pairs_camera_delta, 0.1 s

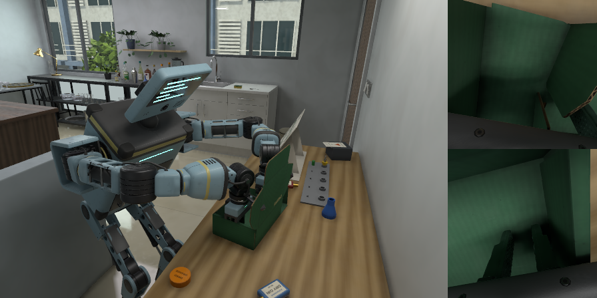R 48 280 955, -2 94 35, -52 29 -81, 25. L 165 213 1135, -4 95 31, -52 24 -82, 110. Base. Camera 614, 2 -94 -35

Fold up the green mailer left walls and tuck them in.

R: position x=+0 y=+12 z=+5 rotation rx=+0.0 ry=-0.2 rz=+0.3 grip=+1 | L: position x=-2 y=-3 z=-7 rotation rx=-1.6 ry=-0.3 rz=+1.0 | base forward=+0 left=+0 turn_left=+0.0
